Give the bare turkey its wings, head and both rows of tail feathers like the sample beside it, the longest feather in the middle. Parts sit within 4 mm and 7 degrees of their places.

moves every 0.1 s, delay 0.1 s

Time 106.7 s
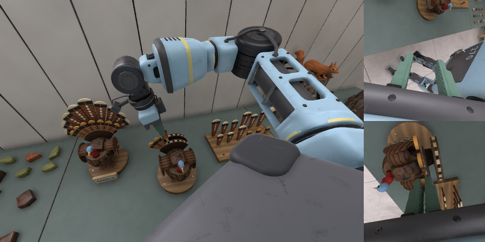C542 R481588331527596508471501596005e542527342 L411545234554569548584450478038e380555148 E460542

R500502500
R501505500
R502507501
R502506501
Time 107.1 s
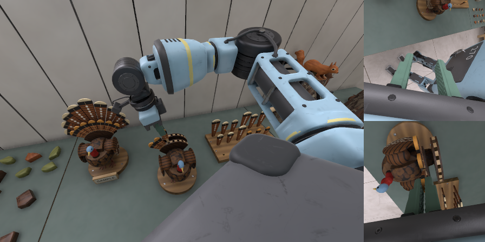C542 R481590331527596508471501596005e542528343 L411545234554569548584450478038e380555148 E460542

R501504500
hold
hold
hold
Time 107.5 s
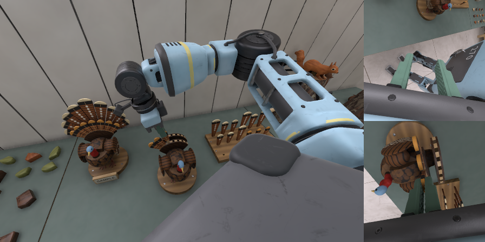C542 R482591331527596507471501596005e542529343 L411545234554569548584450478038e380555148 E460542

R501504501
R503509501
R503510501
R502507501500500500512
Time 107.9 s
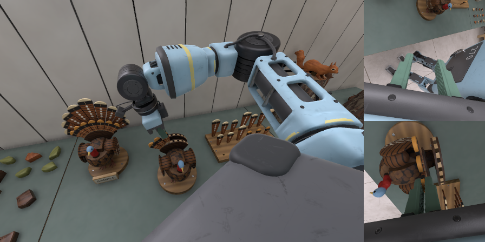C542 R483594331527596507471501596005e543530343 L411545234554569548584450478038e380555148 E460542

R501504501
hold
hold
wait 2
R498494499
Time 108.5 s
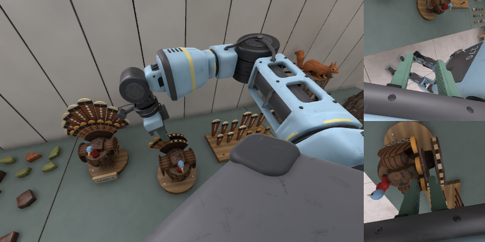C542 R483595332527596507471501596017e543531343 L411545234554569548584450478038e380555148 E460542

R497488499
R498485499
R503487500500500501504
R515492504e519493500
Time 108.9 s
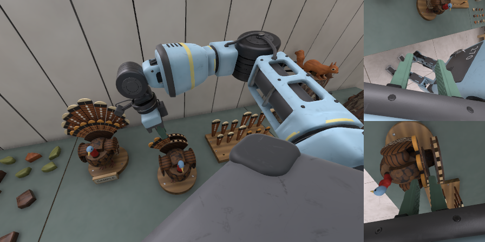C542 R482590331527596507471501596017e543528343 L411545234554569548584450478038e380555148 E460542

R528499507499500502506
R541507510499500503500
R548513512499500504500
R551516513499500504500
